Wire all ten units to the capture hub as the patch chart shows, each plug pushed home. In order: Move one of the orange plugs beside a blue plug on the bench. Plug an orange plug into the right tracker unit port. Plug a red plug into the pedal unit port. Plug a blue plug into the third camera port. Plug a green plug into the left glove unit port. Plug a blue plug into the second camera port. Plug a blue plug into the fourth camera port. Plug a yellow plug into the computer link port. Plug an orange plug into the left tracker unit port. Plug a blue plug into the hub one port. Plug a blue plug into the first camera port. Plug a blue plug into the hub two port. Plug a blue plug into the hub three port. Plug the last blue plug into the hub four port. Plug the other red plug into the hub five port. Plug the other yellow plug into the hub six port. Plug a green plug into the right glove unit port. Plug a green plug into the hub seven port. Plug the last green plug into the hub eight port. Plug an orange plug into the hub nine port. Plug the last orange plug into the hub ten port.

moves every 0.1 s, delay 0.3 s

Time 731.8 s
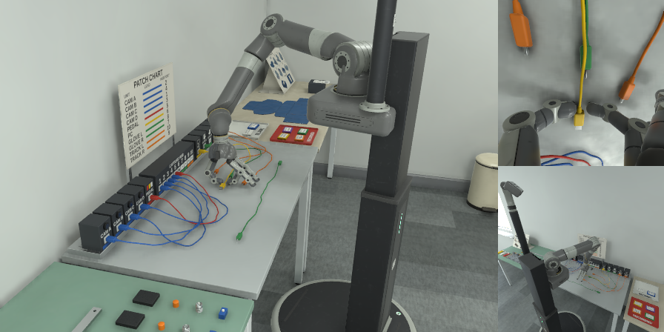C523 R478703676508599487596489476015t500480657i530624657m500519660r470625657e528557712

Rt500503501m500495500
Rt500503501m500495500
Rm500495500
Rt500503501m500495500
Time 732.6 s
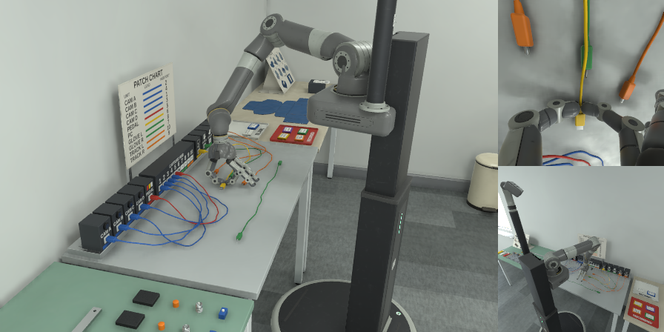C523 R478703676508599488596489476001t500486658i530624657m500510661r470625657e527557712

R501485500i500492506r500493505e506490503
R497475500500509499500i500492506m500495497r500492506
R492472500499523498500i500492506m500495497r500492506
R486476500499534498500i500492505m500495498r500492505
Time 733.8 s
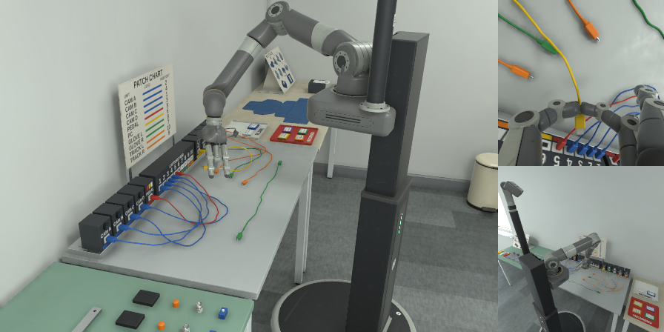C523 R464684675494598480514481403000t500487658i530599675m500508660r470598675e531544712

R472511507499512500500i500497501
R480510506500504500500
R488507505m500493496
R493505502t500504498
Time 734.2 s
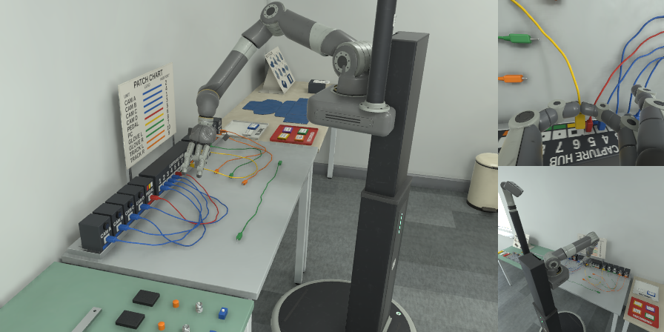C523 R450687678487597480475477406000t500487658i530596676m500508660r470595676e526548708

R497502501t500502499i500503499m500496498r500503499
R499500501i500507497r500507497
Ri500509496r500509496
R500500500i500508496r500508496
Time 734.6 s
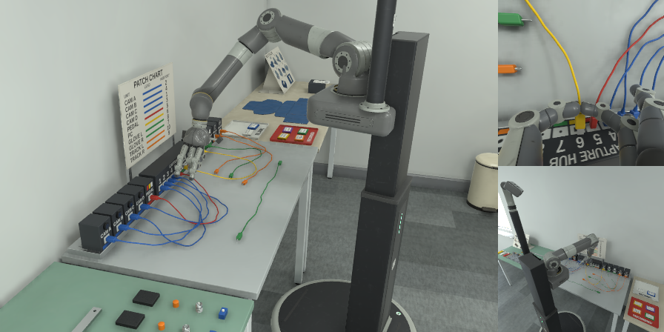C523 R447689679487597481474478406000t500487658i530595676m500508660r470595676e524552708

hold
Ri500504498r500503498
Ri500505497r500505497
Ri500505497r500505497
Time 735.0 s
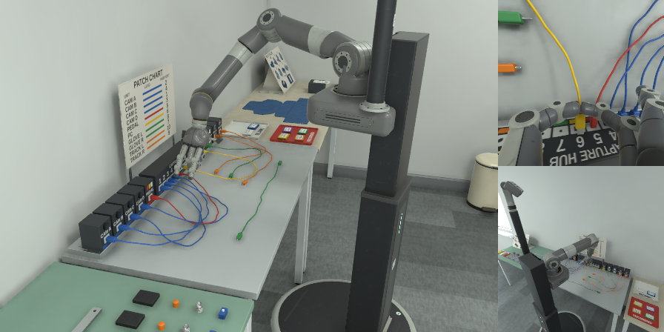C523 R446689679487597481474478406000t500487658i530604672m500508661r470604672e524552708

Ri500505496r500505497
Ri500505496r500505496
Ri500505496r500505496
Ri500505496r500505496
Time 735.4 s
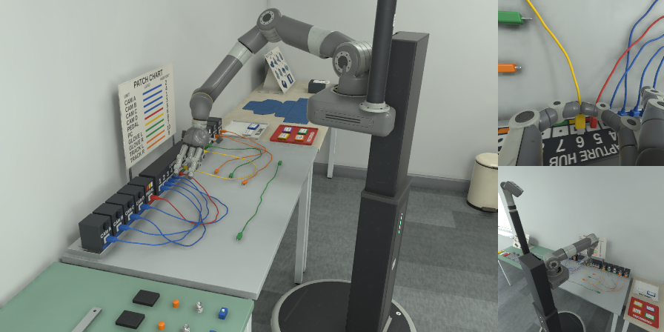C523 R446689679487597481474478406000t500487658i530610668m500508661r470610669e524552708

Ri500505496r500505496
hold
hold
hold
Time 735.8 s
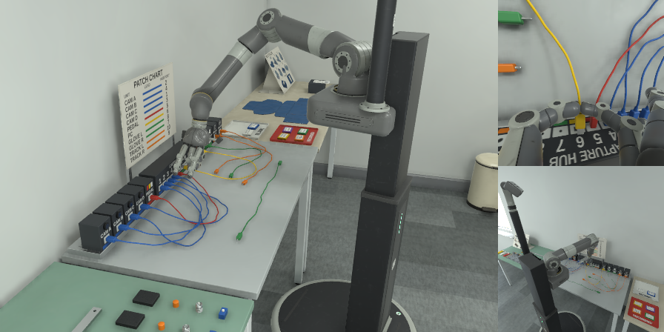C523 R446689679487597481474478406000t500487658i530616664m500508661r470615664e524552708

R500501502499498499500
R499502504498496495500
R498503505496495492500
R497504504496495492500
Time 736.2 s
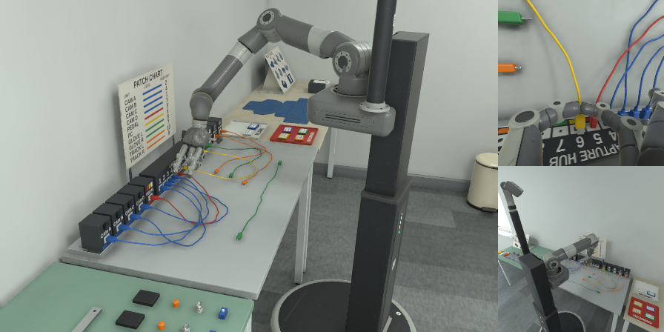C523 R446689679487597480475478406000t500487658i530618662m500508661r470617662e524553708

R497504503497496494500
R496503502497497495500
R496503501
R497504500
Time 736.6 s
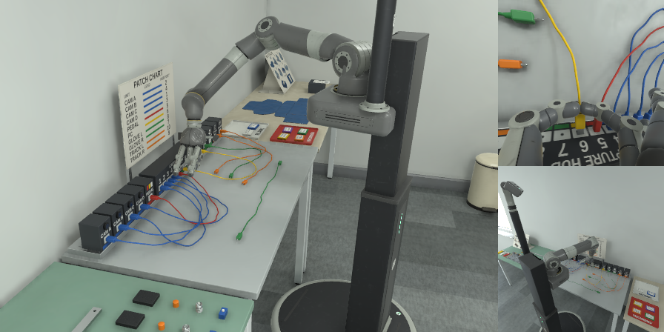C523 R446691681500597475480475405000t500487658i530618662m500508661r470617662e521561707

R498503500
R498502500501500500500
R497500500504500499500
R497499500508500499500
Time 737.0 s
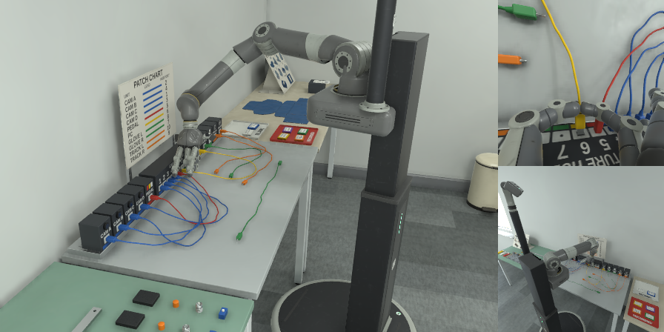C523 R444692681503596473480474405000t500487658i530618662m500508661r470617662e520564706

R496497499509501503500
R496496499508501508500e501480498
R497495499508502511500e503477499
R496495498509502511500i500503497r500503497
